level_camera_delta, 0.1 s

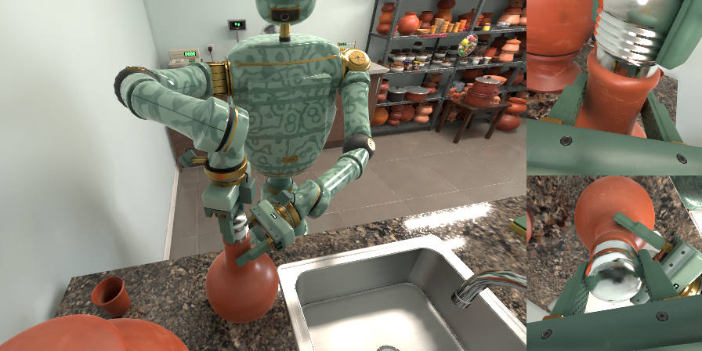R -66 373 336, 0 100 0, 25 0 97, 52. L -73 445 332, -84 20 -51, -52 0 86, 57. Camera 655, -2 60 80, 100 3 0

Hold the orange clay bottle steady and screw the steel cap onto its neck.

R500501499500503500490 L501501499500500500490
